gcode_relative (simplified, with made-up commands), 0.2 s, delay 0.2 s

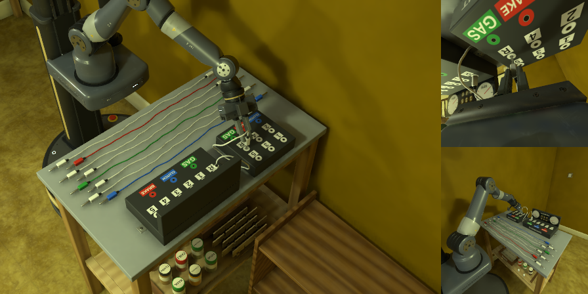R 721 120 898, 60 -16 -78, 26 97 0, 13. Base. Camera 1470 -729 2144, -47 46 -75, 68 73 2

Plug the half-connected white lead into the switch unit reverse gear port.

G91 G1 X-1.2 Y-0.1 Z-9.9 A0.0 B0.0 C0.0 S0.0
